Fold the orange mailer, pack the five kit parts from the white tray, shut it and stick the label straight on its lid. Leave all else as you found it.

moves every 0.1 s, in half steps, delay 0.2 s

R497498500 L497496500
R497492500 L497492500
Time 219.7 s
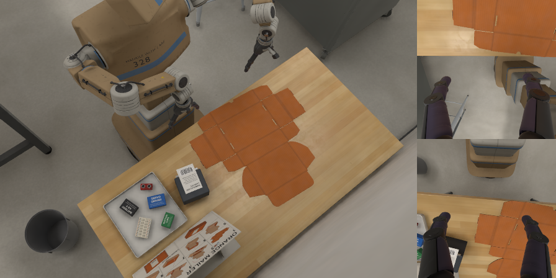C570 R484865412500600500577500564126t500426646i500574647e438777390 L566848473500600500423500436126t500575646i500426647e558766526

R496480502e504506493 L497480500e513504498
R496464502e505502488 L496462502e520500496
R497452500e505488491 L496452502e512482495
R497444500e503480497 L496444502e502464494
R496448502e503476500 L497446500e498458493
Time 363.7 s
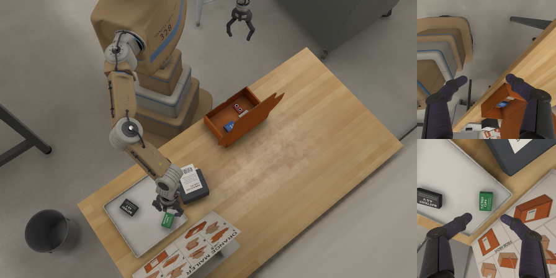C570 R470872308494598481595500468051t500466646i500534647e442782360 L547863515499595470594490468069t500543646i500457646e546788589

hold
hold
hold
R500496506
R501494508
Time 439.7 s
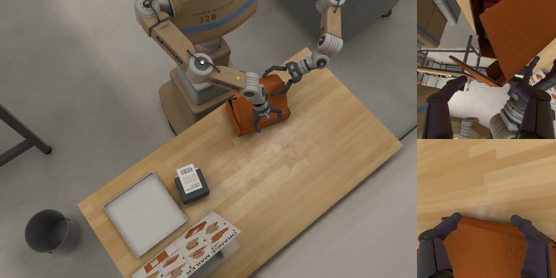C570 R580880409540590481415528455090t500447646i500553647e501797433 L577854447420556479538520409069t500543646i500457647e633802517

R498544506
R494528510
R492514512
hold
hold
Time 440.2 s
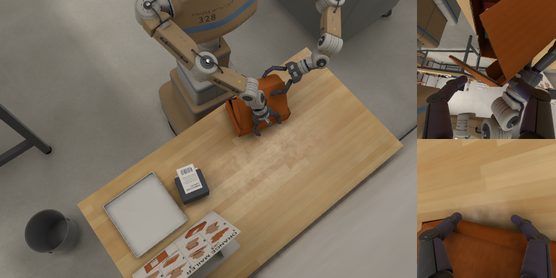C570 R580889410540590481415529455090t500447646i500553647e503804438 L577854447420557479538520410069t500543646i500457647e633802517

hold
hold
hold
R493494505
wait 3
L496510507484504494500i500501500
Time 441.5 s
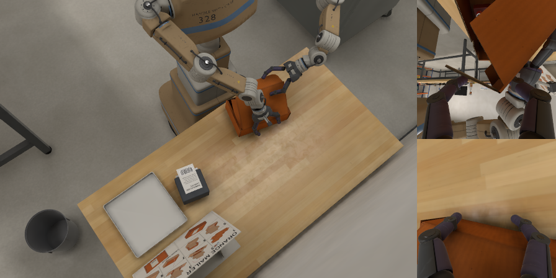C570 R580889411541589481416529455090t500447646i500553647e502804437 L577859449424557470535499406064t500542646i500460646e636806525

L495518509474500491500t500482496i500521494
L496518507474500491500t500489498i500510498
L496518505472500489500t500501501i500498501
L497518503472498489500t500504501i500496501
L499514502474498491500
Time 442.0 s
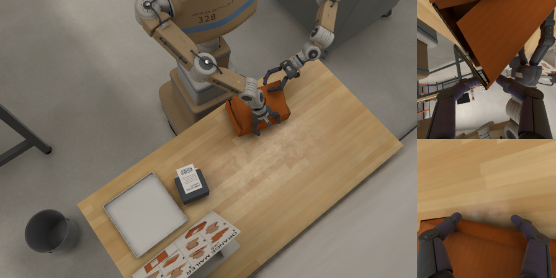C570 R580889410541589481415529455090t500447646i500553647e502804437 L576864450429555456534471410024t500523643i500482642e637811534

L498514499474500491500t500502502i500497503
L500512497475500489500t500493500i500507500
L500510497477498490500t500485497i500520495
L498506499484498494500t500479493i500531488
Lt500484494i500525490
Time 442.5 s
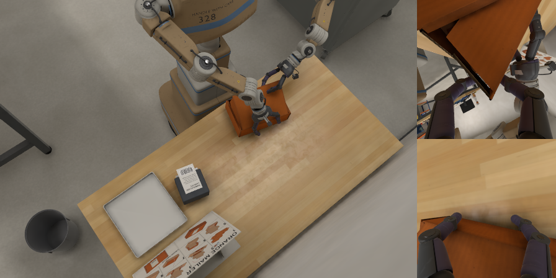C570 R580889410541589481415529455090t500447646i500553647e502804437 L576868450434549443530448420031t500526645i500478645e637815541

Lt500488497i500514496
Lt500493499i500504500
Lt500496500i500500501
Lt500498500i500499501
Lt500498500i500498501
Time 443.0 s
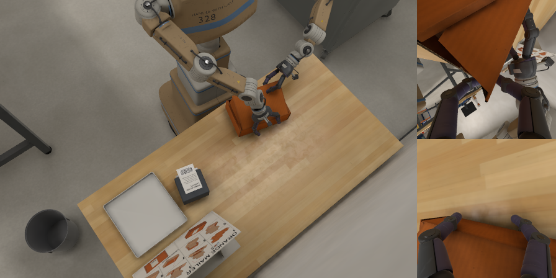C570 R580889410541589481415529455090t500447646i500553647e502804437 L576868449435548441530445422020t500522645i500486644e637816542

Lt500499500i500498501
Lt500499500
Lt500500499i500499500
hold
Lt500499500
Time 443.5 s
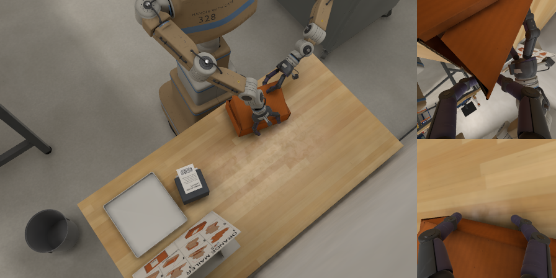C570 R580889410541589481416529455090t500447646i500553647e502804437 L576868450435548441530446422027t500524646i500480646e637816542

L496506502496500499500t500499500i500501500
L492516506490498497500t500501500i500499500
L491524511491498495500
L491526511
L492518509510498501500t500502500i500499500e498498490
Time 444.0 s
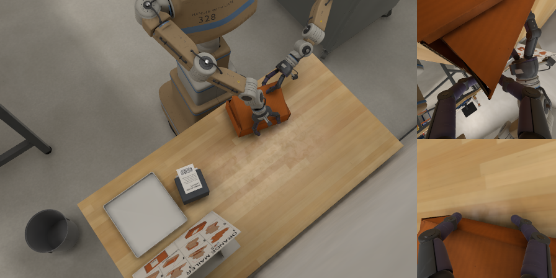C570 R580889410541589481415529455090t500447646i500553647e502804437 L576871451436547439530441425033t500527646i500477646e636818544

L491506508527496505500t500502500i500498500
L491498508537494506500t500502500
L491496511543494505500i500499500
L491500513543498508500
L491506516542500510500t500498500
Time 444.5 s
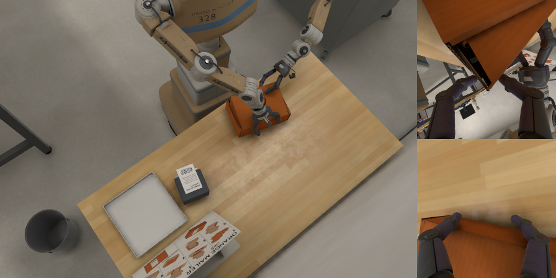C570 R580889410541589481415529455090t500447646i500553647e503804437 L574874453437556446534458416039t500531646i500475646e637815539

L490512515538500511500t500496500
R495496503 L491516513531500510500
L494520510523502510500t500495500
L495522509519502508500
L495518506515500505500t500496499
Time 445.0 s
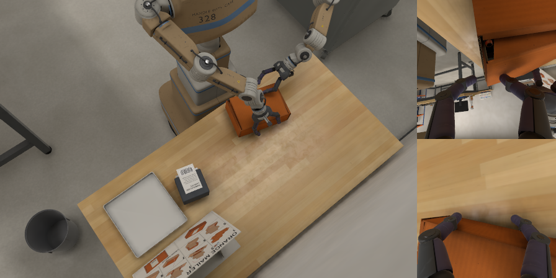C570 R580889410541589481416529455090t500447646i500553647e502804437 L573877457431564466537491408040t500531646i500475646e635814531

hold
hold
R494492500t500502500i500499500 L499496502t500499500
R494472495t500514500i500489500 L503478497501500498500t500513500i500486500
R489448491 L512462489501500496500t500528500i500475501
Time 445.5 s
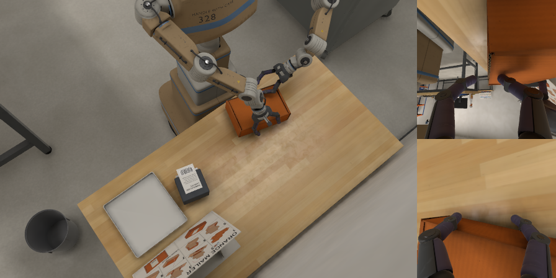C570 R580889410541589481416529455090t500447646i500553647e502804437 L572880458429564472537500407036t500528646i500475646e634814529

R473426501t500510500i500489500 L529468475503500490500t500523500i500477500
R460412516i500488500 L544486464505502485500t500512500i500485500
R455408522t500501500i500488500 L547494461506502484500
R455410519504502498500t500503500i500488500 L550496461507500482500
R453436502519510487500t500511500i500488500 L551496462507500482500
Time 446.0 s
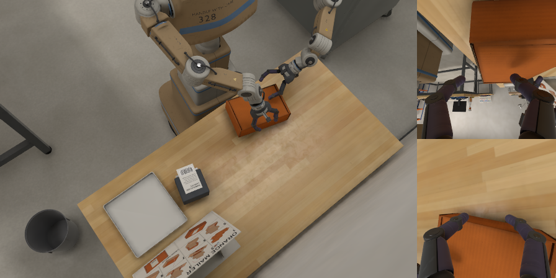C570 R575872411541589480416529455062t500460646i500539647e492793425 L580876452434570474537500407084t500551646i500451647e634807521

R453468484536520476500t500512500i500489500 L547498464506500484500
R448484471543524468500t500512500i500494500 L525504477
R441488465543528463500t500502499i500498499 L507514492
R435492462540530463500t500507498i500488497 L497520503500500497500
R427496456535530462500t500504500i500498500 L497518503
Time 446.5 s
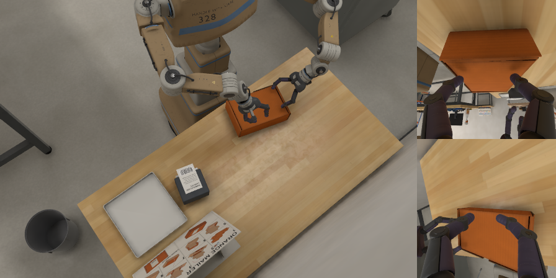C570 R561860407559581496420557482034t500473646i500524647e466796414 L592878443442578478536501407084t500551646i500450647e629802511

R420498449531532461500t500509498i500489497 L497510503
R412500446525534461500t500501501i500504501
R407504446521532463500
R404504446516530466500t500498501 Lt500501500
R401504449508530470500
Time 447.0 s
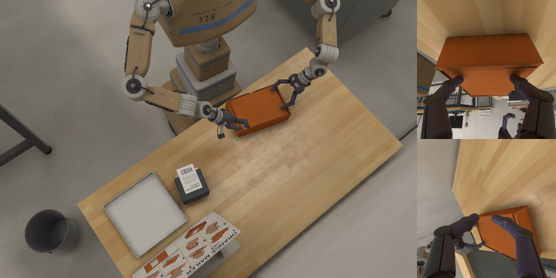C570 R543859395580560494441579518022t500479645i500517645e432807418 L592880443443579477536499407084t500550646i500450647e629804511

R402508455505528473500
R402514458501526474500 Lt500502500
R402522461497524479500
R401532465492520482500 L499504504
R404540470489518485500
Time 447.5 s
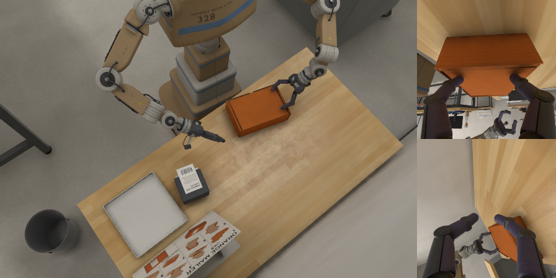C570 R517861381589540476470589535028t500477646i500522646e410810430 L592880443443579476537499407084t500550646i500450647e629804511

R403540475488518487500 Lt500502501
R400534475486516488500
R398518478485514490500 Lt500503501
R405506484485512493500
R441500492488508495500
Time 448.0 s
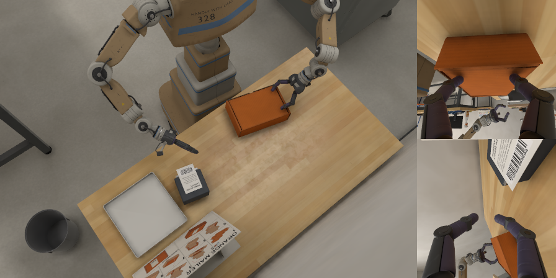C570 R490870372588526459486595529028t500477646i500522646e403814438 L592880443443579476537498407083t500550646i500450647e629804511

Lt500504500
hold
hold
hold
R500496503
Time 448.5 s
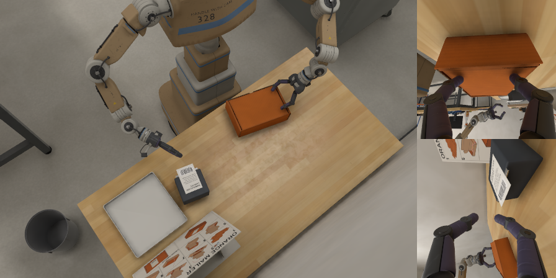C570 R480870370586520454490597523028t500477646i500522646e402815440 L592880443443579476537498407083t500550646i500450647e629804511

R503510497t500502499i500497499 Lt500505500
R506532490t500508498i500488497
R510548485t500504500i500496500
R510548482t500503501i500498501 Lt500505499
R511536481t500503500i500495499
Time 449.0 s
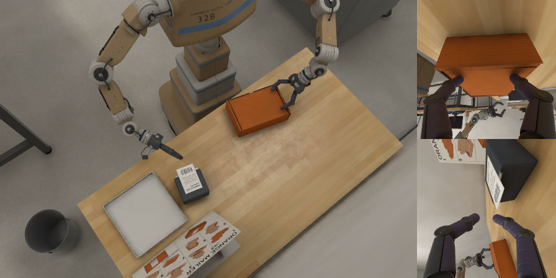C570 R481878368587520454490597523016t500483645i500515645e407821440 L592880443443579476537498407084t500550646i500450647e629804511

R514518478t500499501i500501501
R514504475t500500501
R511500475
R508500481
R505498491
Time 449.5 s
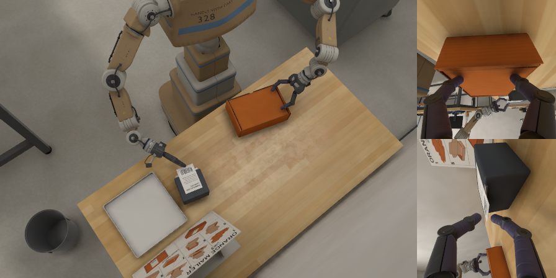C570 R484882361587520454490597523017t500483646i500516646e417827437 L592880443443579476536498407084t500551645i500450647e629804511

hold
R500496503 Lt500505501
Rt500506499i500495500
hold
Rt500506500i500495500
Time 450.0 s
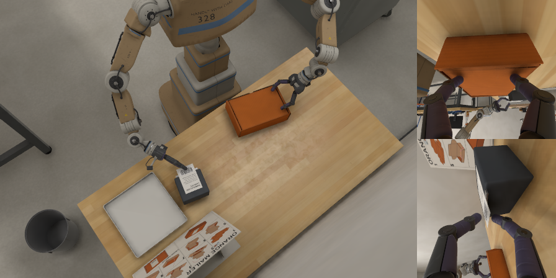C570 R484883360586520454490597524016t500484646i500516647e418827436 L592880443443579476536498407084t500551646i500450647e629804511

Rt500505500i500495500
Rt500504500i500495500
Rt500505500i500495500
Rt500504500i500495500
Rt500503499i500495498
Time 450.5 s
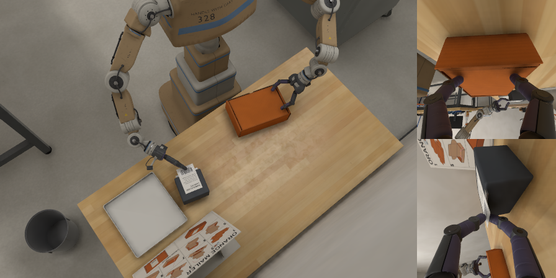C570 R484883360586520454490597524000t500493646i500509647e418827436 L592880443443579476537498407084t500551646i500450647e629804511

Rt500510494i500484491
Rt500517490i500473484
Rt500520488i500471481 Lt500505499
Ri500472483
hold
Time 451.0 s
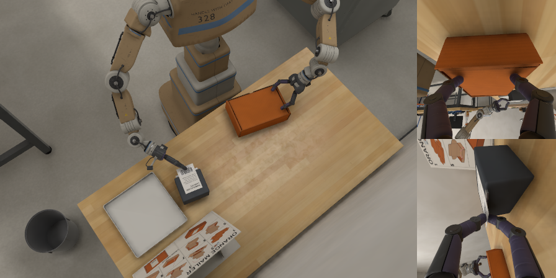C570 R484882360586520454490597523000t500494645i500506646e418827436 L592880443443579476536498407084t500551646i500450647e629804511

hold
R499482504 Lt500505500
R499466504
R499460504
R499456504
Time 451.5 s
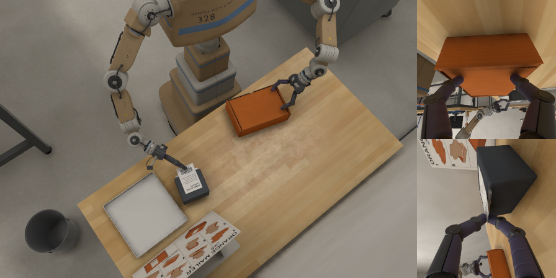C570 R484878360586520453490597524000t500495645i500506645e415825436 L592880443443579476536498407085t500551646i500450647e629804511

R498452509
R495446515
R491442526
R487440536
R484448547 Lt500504501
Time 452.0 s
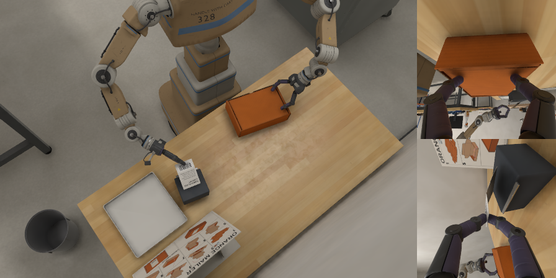C570 R483867363586521453490597524000t500495645i500506645e405814437 L592880443443579476536499407085t500552646i500450647e629804511

R487460552
R519476558501498498500
R554490563
R573498563503500500500
R576498562
